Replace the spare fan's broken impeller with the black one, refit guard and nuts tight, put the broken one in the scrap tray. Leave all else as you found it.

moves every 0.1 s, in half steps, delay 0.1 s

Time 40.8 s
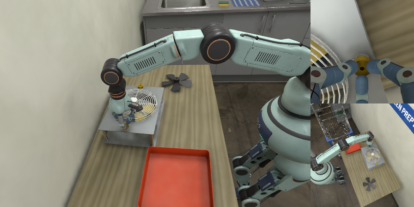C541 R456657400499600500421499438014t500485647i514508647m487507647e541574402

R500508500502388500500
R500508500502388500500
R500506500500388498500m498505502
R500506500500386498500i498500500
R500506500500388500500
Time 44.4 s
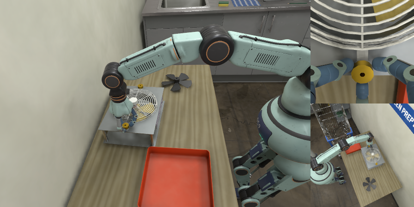C541 R456661400500600500578500437026t500480647i519511647m482511647e541575402

Rt500507496i490494495m509495495
Rm509495496
R500498500t500507497
R500496500m509495496
R500494500
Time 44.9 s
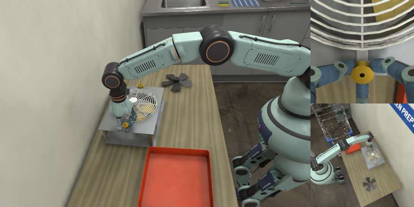C541 R456660400500600500578500437024t500480646i518510646m483510646e541575402

R500492500i491495496m509494496
Rt500507497
hold
R500500500
hold
hold
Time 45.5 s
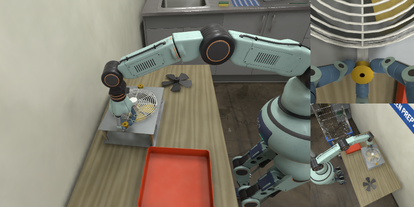C541 R456659400500600500578500437024t500480646i518510646m483510646e541575402

R502490500
R504480500
R512480501500496500500
R526486499500490500500
R546492498500482500500
R562498497500476500500
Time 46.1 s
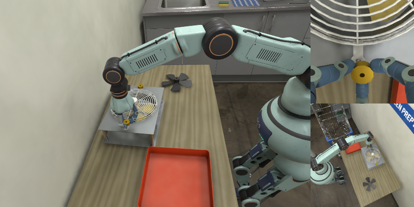C541 R459656400499600500580500440024t500480646i518510646m483510646e543568402

R572500498500474500500
R572500498500474500500
R558506499500480498500
R540514498500486498500i490494495
R522522499500492498500
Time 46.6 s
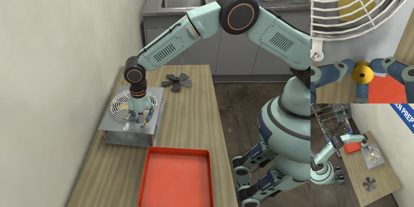C541 R477656399499600500592501460024t500480646i518510646m483510646e554549402

R508528500500496500500
R502528500
R500522500
hold
R500504500
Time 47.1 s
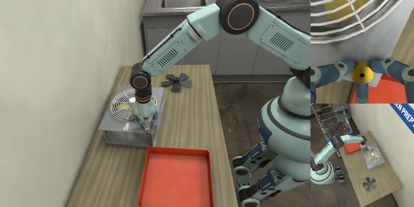C541 R479662399499600500593500463024t500480646i517510646m483510646e552551402

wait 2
Rt500506498i493495497m507496497
Rt500502499i498498499m503499499
Rt500499500i501501500m499500500
Rt500497500i503502500m497501500
Rt500495500i504502500m496502500
R500502500t500492500i507504500m493504500
Rt500491501i508504501m492505501
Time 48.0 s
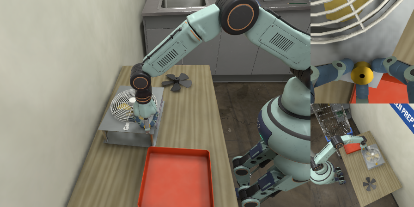C541 R479663399499600500593501463028t500478646i519512645m481511646e552551402

Rt500492501i507504501m493504501
Ri506503501m494503501
Ri504502501m497502501
Rt500504499i497498499m504498499
R500502500t500508498i491495498m509495497
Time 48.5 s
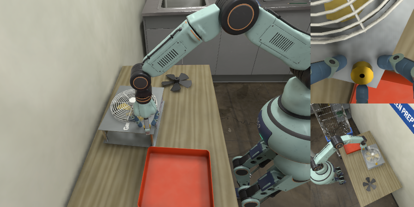C541 R479662399499600500593500463045t500469646i527515646m474515646e552551402

R500500500t500510497i488493496m512493496
R500488500i491495497
R500474500t500495502i506503503m494504503
R500462502500504500500t500493503i509505504m491505504
R500456508500512500500m491505503
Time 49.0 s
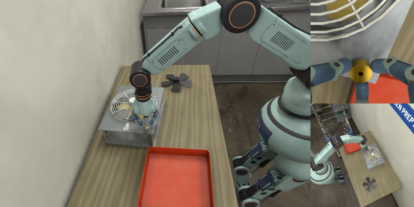C541 R479659399499600500593500462033t500474645i521512645m480512645e553550402

R497458518500532500500t500498501i503502501m497502501
R494470530500552498500
R492482544500574498500t500501500
R489492552500590500500
R489498556500598500500
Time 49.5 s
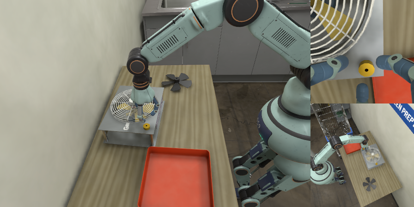C541 R478651407500600500565500424043t500471647i525515647m475515647e556547405

R489500556500600500500
R491500558500602500500
R489500558500604500500
R489500558500600500500
R489500558500602500500
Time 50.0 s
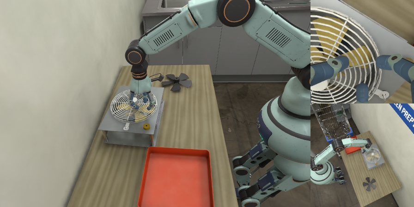C541 R475650423500600500475500403042t500471647i525515647m475515647e554549412

R491500556500602500500
R491502558500602500500
R489500560500602500500
R489500558500602500500
R489500558500604500500
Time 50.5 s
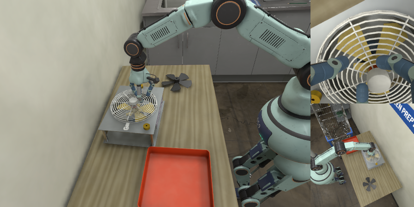C541 R473650439500600500406500465042t500471647i525515647m475515647e552554420

R489500556500602500500
R489500558500602500500
R489500558500602500500
R491502558500602500500
R491502558500600500500
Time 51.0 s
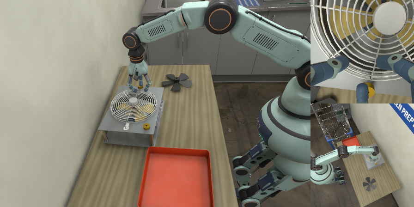C541 R470650456500600500424500565042t500471647i525515647m475515647e549563429

R489500556500598500500
R489500554500596500500
R490500546500584500500
R492500538500568500500
R495500526502548500500
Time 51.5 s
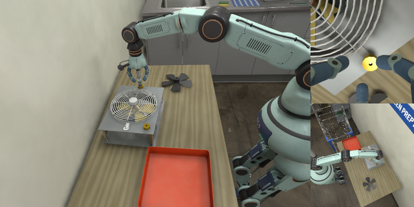C541 R468650469500600499490501600042t500471647i525515647m475515647e548572435

R497500516502528500500
R500500506500512500500
R500500502
hold
hold
R500502500500508500500t500512500i489494500m511494500
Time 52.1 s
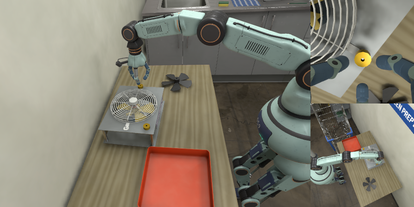C541 R468650472500600500509500600042t500471647i525515647m475515647e547576438

R500502500500520500500t500509497i489493496m511493496
R500504500500538500500t500504499i496498499m504498499
R500508500500556500500t500502499i497498499m503498499
R500510500500574500500t500515494i482490491m517490491
R500512502500588500500t500502501i498499501m501499501
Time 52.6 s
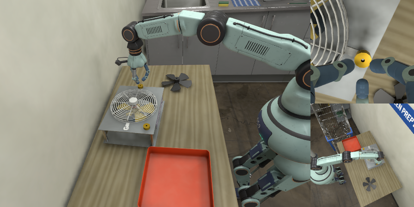C541 R468651472500600500536500593024t500480646i517510645m483510645e547576438

R500512502500594500500t500502500i496498499m504498499
R500512500500594500500t500512494i485491491m515491491
R500512500500596500500t500503499i496498499m503498499
R500512500500594500500t500494504i508505505m492505505
R500510502500580500500t500492504
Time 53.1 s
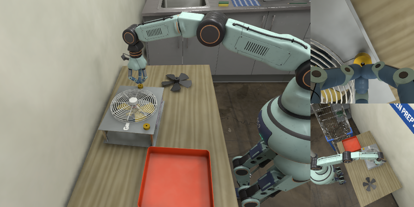C541 R468655472500600500597500525001t500490643i507503642m493503642e547577438

R500508502500566500500
R500506500500546500500
R500506500500528500500
R500514500500514500500
R500524500500500500500
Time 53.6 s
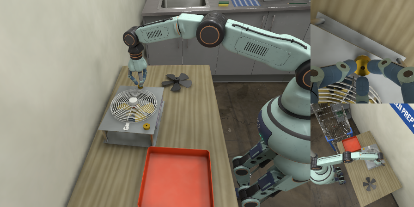C541 R468657472500600500598500480017t500483646i514508647m486508647e547578438

R500518500500472500500
R500518500500442500500
R498516500500416500500
R498516500502396500500i501500501
R498516500502388500500
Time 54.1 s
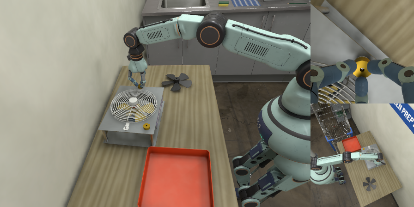C541 R468658472499600500599501516017t500483646i514508646m485507646e546578438

R498516502500386500500m500502502
R498514502500388498500i501501501
R498514502500388500500
R498512500500388500500m500503502
R498512500500388500500t500501500i502501501m500504502
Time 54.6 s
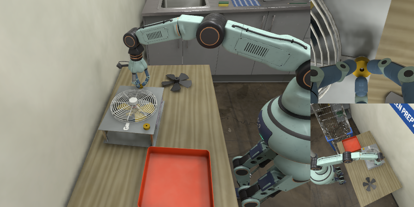C541 R468658472500600500537500593017t500483646i514508646m485507646e546578438

R498510502500386500500i502502501
R498510502500386500500m500504502
R498510502500388500500
R498510500500388500500t500501500i501501501m499505502
R498510500500386500500i500501501m499505503
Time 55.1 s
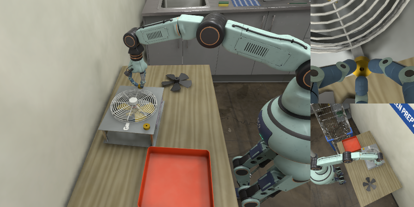C541 R468658472500600500431499572018t500483647i516509647m486507646e546578438

R498510500500386500500m498505503
R498510500500386500500t500501500i499500500m498506503
R498510500500388500500
R498510500500388498500m497506503
R498510500500386498500i498500500
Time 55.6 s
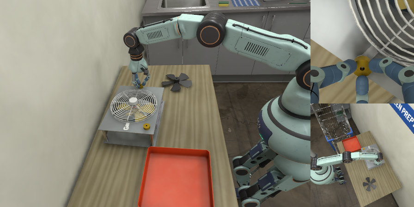C541 R468658472499600501403499477018t500483647i516509648m487508647e546578438

R498510500500388500500i498500499m496506502
R500510500500388500500
R500510500500386498500i497499499m495506503
R498510500500386498500m495506503
R498510500500388498500i497498499
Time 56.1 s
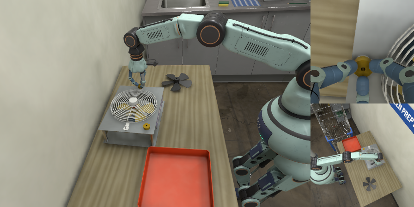C541 R468658472499600501461500408018t500484647i516510647m487509646e547578438

R500510500500388500500m494505503
R500510500500388500500i497497498
R500510500502390500500t500499500
R498510500502404498500i497497498
R500510500500426498500i498497499
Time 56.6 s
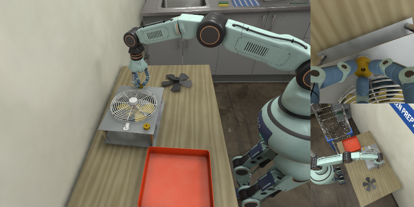C541 R468658472499600500559501419018t500484647i514510646m486509647e547577438

R500502500500456500500m495505502
R500492500i498497499
hold
R498494498i499499500m502498499
Ri501501501m504496499
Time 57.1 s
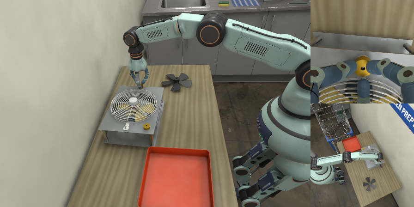C541 R468657472499600500583501444020t500483647i513507646m481513648e547577438

Ri502502501m504496498
R500500502500504500500t500501500i500501501
R502498502500528500500t500505498i495497498m506495497
R502498500500556498500t500501500i499500500m501499500
R500496500500582500500t500506498i493496497m507496497
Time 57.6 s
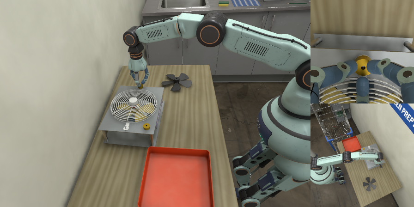C541 R468656472499600500578501437015t500485646i513507646m486508646e547577438

R500498500500602500500t500499501i502501501m499500501
R500498500498608500500
R500500498498610500500
R500500500500610500500
R500500500500610500500
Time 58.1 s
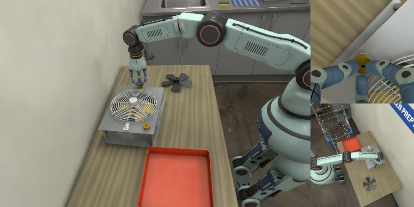C541 R468656472499600500498500400013t500485647i512507646m487507646e547577438

R500502500498610500500
R500502500498612500500
R500500500500612500500
R500500500500608500500
R500500500498610500500
